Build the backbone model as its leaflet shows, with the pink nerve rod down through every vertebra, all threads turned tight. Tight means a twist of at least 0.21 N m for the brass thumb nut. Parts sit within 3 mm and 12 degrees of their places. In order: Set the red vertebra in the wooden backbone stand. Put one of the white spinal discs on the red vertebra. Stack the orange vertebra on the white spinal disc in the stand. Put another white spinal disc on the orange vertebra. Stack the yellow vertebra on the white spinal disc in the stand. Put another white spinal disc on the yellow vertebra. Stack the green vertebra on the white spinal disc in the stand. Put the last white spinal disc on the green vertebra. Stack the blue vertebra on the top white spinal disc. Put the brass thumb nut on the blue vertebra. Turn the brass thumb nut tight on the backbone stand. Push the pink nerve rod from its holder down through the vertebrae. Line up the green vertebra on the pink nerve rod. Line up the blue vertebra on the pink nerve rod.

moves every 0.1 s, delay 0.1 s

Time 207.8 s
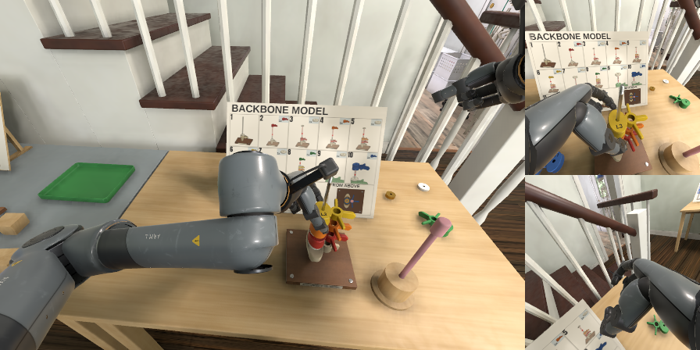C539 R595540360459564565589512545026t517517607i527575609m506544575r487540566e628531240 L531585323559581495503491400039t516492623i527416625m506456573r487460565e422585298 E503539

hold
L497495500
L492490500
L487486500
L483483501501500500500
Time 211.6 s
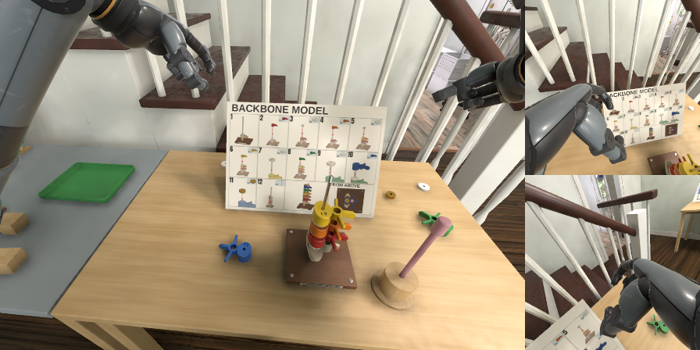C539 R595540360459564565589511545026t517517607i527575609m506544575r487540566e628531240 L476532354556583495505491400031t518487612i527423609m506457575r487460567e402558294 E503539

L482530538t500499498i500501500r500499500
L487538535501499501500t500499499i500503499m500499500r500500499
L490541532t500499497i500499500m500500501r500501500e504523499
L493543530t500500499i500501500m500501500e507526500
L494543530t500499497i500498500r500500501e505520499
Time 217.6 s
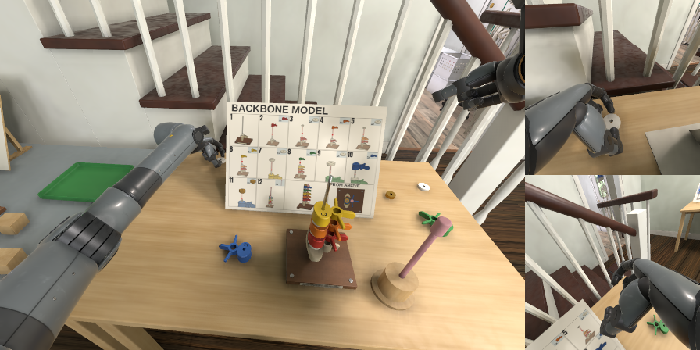C539 R595540360459564565589511545026t517517607i527575609m506544575r487540566e628531240 L464620415553584497508492401016t517476608i526433609m506456567r487458559e428582302 E503539

L481485499m500500502e487492498
L486482493
L493472485
L499462479
L502455475
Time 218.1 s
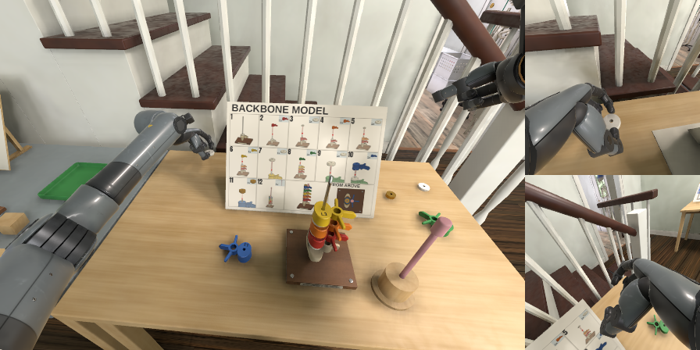C539 R595540360459564565589512545026t517517607i527575609m506544575r487540566e628531240 L458606409553585498508493401015t517476608i526433609m506456569r487458560e418580298 E503539

L503453474
L503453474i500503498
L503452474499501500500t501497499i500505498m500500499
L503452473i500506498r500500499
L504452473m500500498e487484496
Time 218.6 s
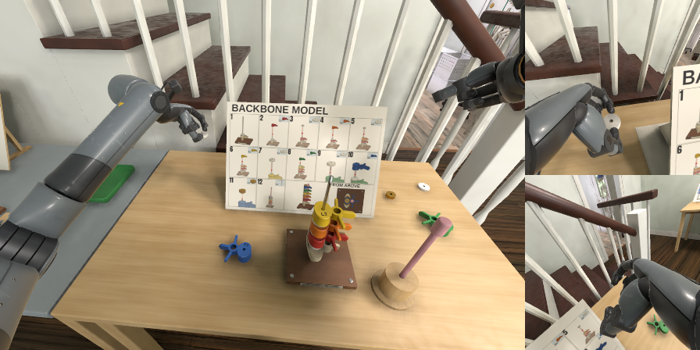C539 R595540360459564565589512545026t517517607i527575609m506544575r487540566e628531240 L459580395553585498508493401015t517476608i526433609m506456568r487458560e408576294 E503539

L506454473499501500500m500500498r500500498
L510456471499503500500m500500498
L515459469500505500500
L521462468500506500500
L527468467499507500500
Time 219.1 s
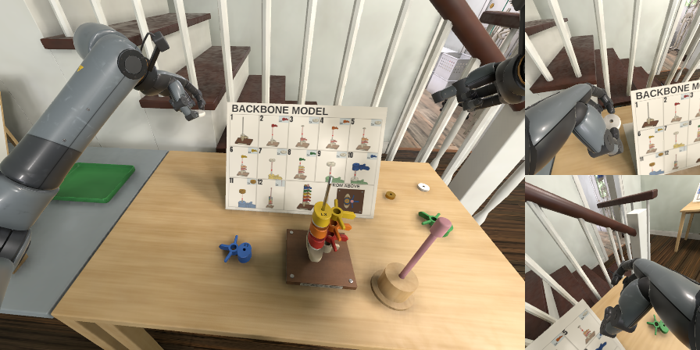C539 R595541360459564565589511545026t517517607i527575609m506544575r487540566e628531240 L466557379553585495502493400015t517476608i526433610m506456566r487458558e404569293 E503539

L533474467499509500500
L538481467499511500500
L540487468499512500500
L543493469500513499500
L545497471500513499500
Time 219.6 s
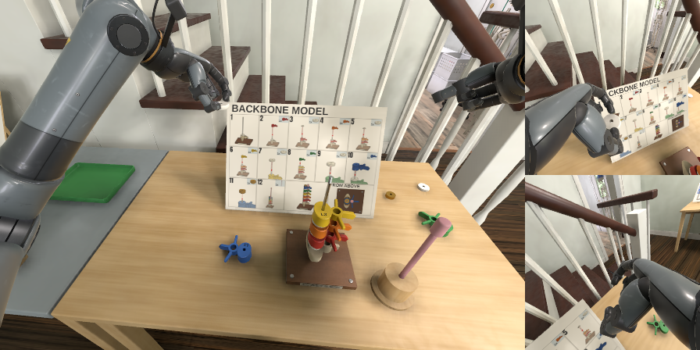C539 R595541360459564565589511545026t517517607i527575609m506544575r487540566e628531240 L487548360551585484482492402015t517476608i526433610m506456566r487458558e409567297 E503539

L545499471500513500500
L545500471500513500500
L545500471499513500500
L544502471499514500500
L541507469500516499500
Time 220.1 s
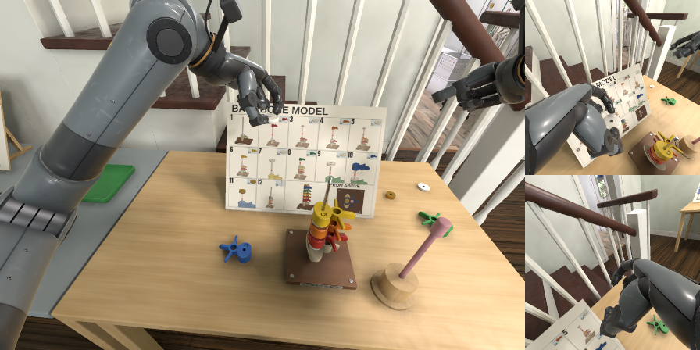C539 R595541360459564565589511545026t517517607i527575609m506544575r487540566e628531240 L512548344544585471458492410015t517476608i526433610m506456566r487458558e420567304 E503539

L538512468500517499500
L533515471500516500500
L527515474500515500500i500505498
L518512481500511499500t501498499m500500501r500500501
L510507489500507499500i500504498m500500502
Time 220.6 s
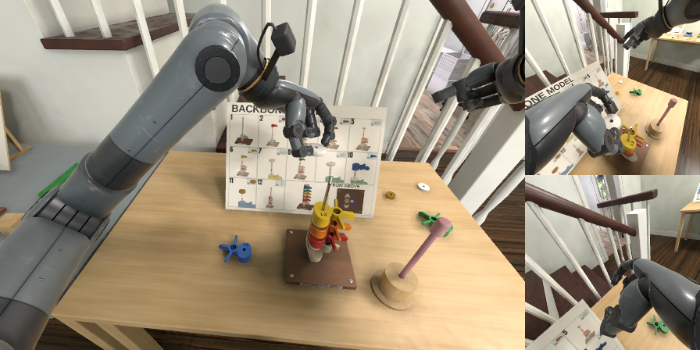C539 R595541360459564565589512545026t517517607i527575609m506544575r487540566e628531240 L528555329535585460434492425015t518476608i526433610m506456566r487458559e428571306 E503539

L505503494t500498499r500500502
L502501498500501500500m500500502
L501500499500501500500
L500500500
hold
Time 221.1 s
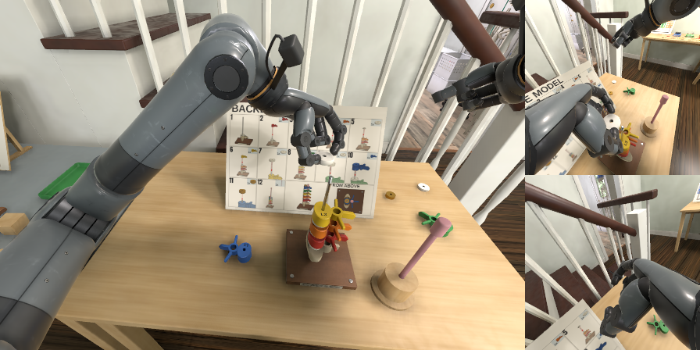C539 R595541360459564565589512545026t517517607i527575609m506544575r487540566e628531240 L530556327534585459431492428015t517476608i526433610m506456568r487458560e430572306 E503539

hold
hold
L504503493501500498500
L508506488502500497500
L507507489502500497500
L504507492
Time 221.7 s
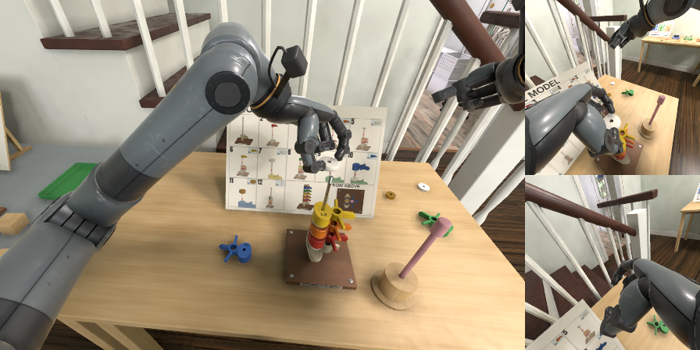C539 R595541360459564565589512545026t517517607i527575609m506544575r487540566e628531240 L532558324537584461431496427015t517476608i526433610m506456568r487458560e429575305 E503539

L502507496500500499500
L501508499
L500507500
L500506500
hold
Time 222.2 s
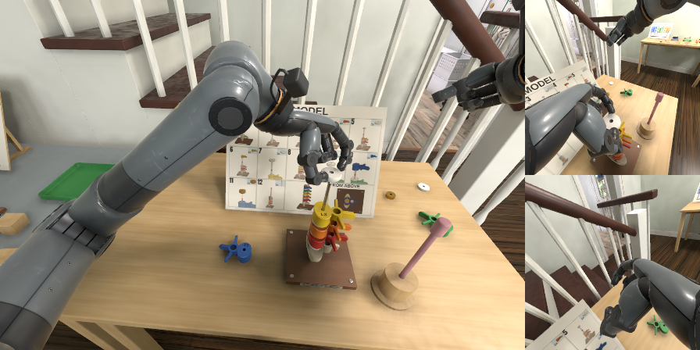C539 R595541360459564565589512545026t517517607i527575609m506544575r487540566e628531240 L533562323538584461431497427015t517476608i526433609m506456568r487458560e429577304 E503539

hold
hold
L500504500
L500509500
L500513500
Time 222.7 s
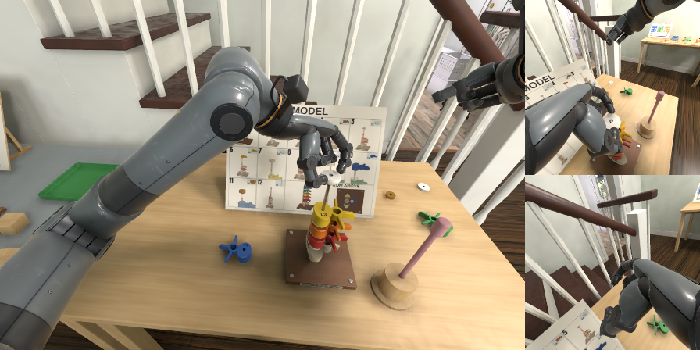C539 R595541360459564565589512545026t517517607i527575609m506544575r487540566e628531240 L533564323537584461431497428015t517476608i526433609m506456568r487458560e428579303 E503539

L499516500
L499519500
L500521500
L500521500
L500520500
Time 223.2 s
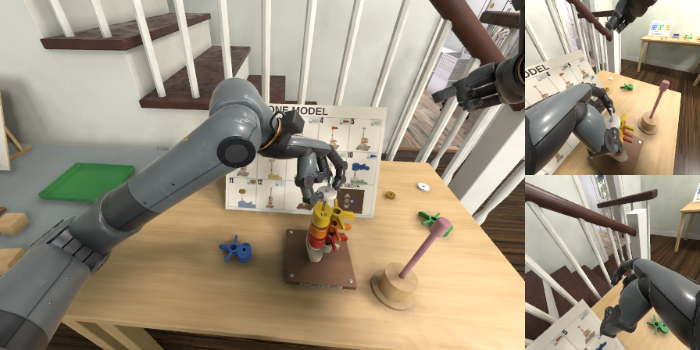C539 R595541360459564565589512545026t517517607i527575609m506544575r487540566e628531240 L533575323537584461431497427015t517476608i526433609m506456568r487458560e426584300 E503539

L500516500
L499511499
L500508500
L500507500t501499500
L499504500t500499500i500501500
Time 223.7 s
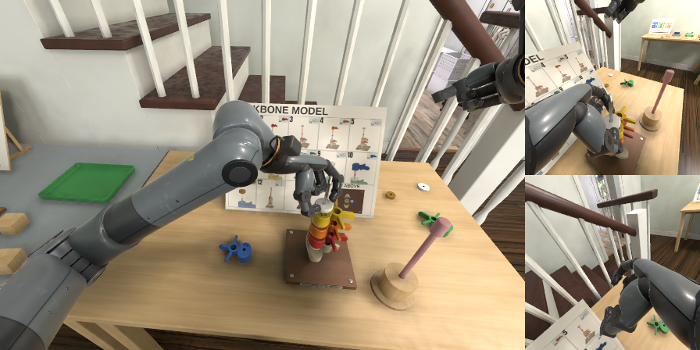C539 R595541360459564565589512545026t517517607i527575609m506544575r487540566e628531240 L533581323537584461431497427015t517476608i526433609m506456568r487458560e424588298 E503539

Lt500501500i500499500
L500500500t500502500
Lt500503500i500498500
Lt500503500i500497500
Lt500506500i501493500m500500503r500501503
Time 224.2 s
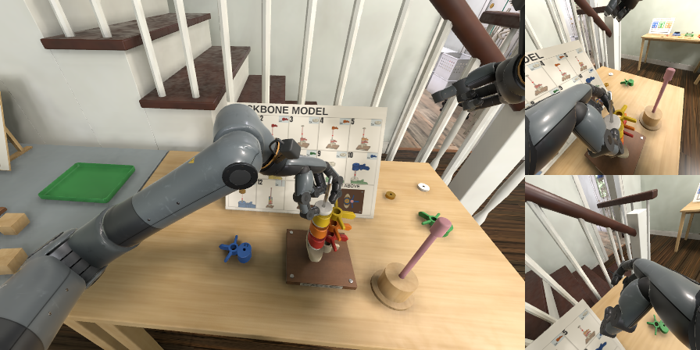C539 R595541360459564565589511545026t517517607i527575609m506544575r487540566e628531240 L533582323537584461431497427019t517479608i526430610m506456568r487458560e424588297 E503539

Lt500504500m500500505r500501504
Lr500501505
Lm500500503
Lm500500502
Lr500500501
hold
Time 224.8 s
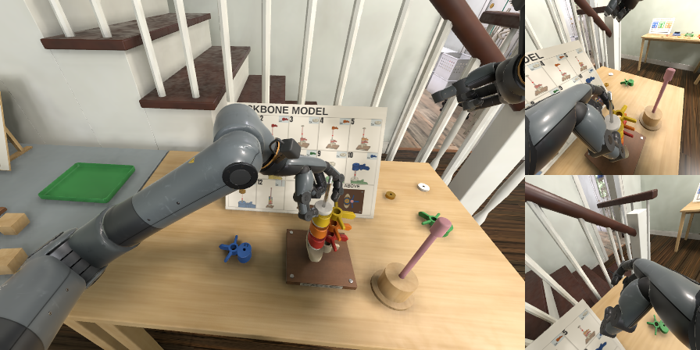C539 R595541360459564565589511545026t517517607i527575609m506544575r487540566e628531240 L533582323537584461431497427026t517483608i527424610m506456575r487459566e424588298 E503539

hold
Rt500500501i500501501
Rt500496507i500507509
Rt500486514i501518515
Rt500475514i502524513
Rt500476508
Ri501509501
Rt500493498i500505499
